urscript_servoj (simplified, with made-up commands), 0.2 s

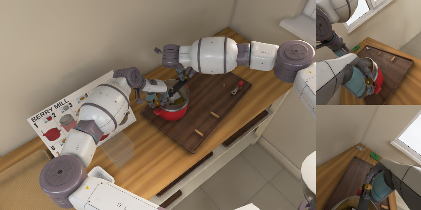R joints 109 9 -104 70 68 -102 129, 828 -2 180, 1 0 -100, 35 -94 1, 21, tips 21 37 153, 34 77 154, 9 80 155. L joints 102 51 -93 92 114 -56 -49, 722 182 177, 1 -1 -100, -18 98 -1, 21, tips 22 -36 153, 34 -76 154, 9 -79 155. Torso joints 525. Base. Camera 65 381 1146, 54 -17 -82, -32 -95 -2
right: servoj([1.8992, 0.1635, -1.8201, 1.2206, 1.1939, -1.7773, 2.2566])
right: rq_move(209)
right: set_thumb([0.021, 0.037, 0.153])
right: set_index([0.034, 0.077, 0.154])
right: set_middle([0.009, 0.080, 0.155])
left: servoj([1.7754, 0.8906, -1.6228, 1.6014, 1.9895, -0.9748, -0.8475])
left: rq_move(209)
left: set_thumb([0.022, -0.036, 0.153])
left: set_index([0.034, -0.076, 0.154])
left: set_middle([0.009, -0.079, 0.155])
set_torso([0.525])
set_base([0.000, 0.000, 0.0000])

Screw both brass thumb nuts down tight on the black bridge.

right: servoj([1.8953, 0.1587, -1.8192, 1.2085, 1.1986, -1.7793, 2.2511])
right: rq_move(242)
right: set_thumb([0.024, 0.044, 0.151])
right: set_index([0.034, 0.076, 0.154])
right: set_middle([0.008, 0.075, 0.153])
left: servoj([1.7743, 0.8848, -1.6210, 1.5900, 1.9964, -0.9820, -0.8506])
left: rq_move(241)
left: set_thumb([0.020, -0.043, 0.151])
left: set_index([0.034, -0.075, 0.154])
left: set_middle([0.008, -0.075, 0.153])
set_base([0.000, 0.000, -0.0001])
